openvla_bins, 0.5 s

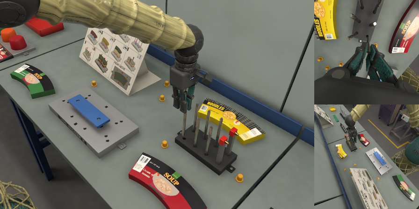R 82 -1 932, -1 76 65, -72 45 -53, 9. Base. Camera 784, 1 -76 -65

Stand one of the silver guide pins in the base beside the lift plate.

61 98 140 128 128 128 0 128 128 128
